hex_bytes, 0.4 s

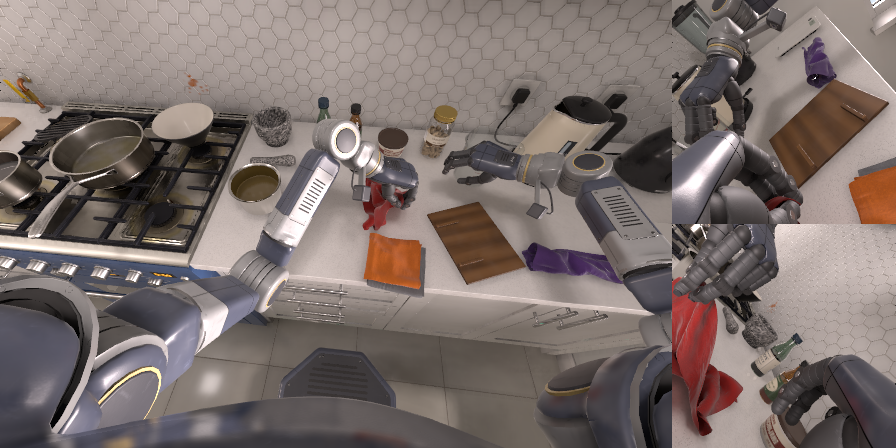R 304 481 457, -34 84 43, -79 -50 35, 35, tips 15 22 124, 24 72 125, 6 72 125, -10 41 66, -21 39 59. L 148 482 367, 17 98 2, -98 17 -9, 0, tips 18 -48 121, 24 -56 126, 6 -49 123, -10 -43 56, -22 -42 51. Base. Head 6 57. Camera 1050, 0 84 54, 100 0 0

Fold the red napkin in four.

800800800800800800A3D8008008008008008008008008008008008008008008008568486247FF814882FFF800800800800800800800800800800800800800800800800800800800800
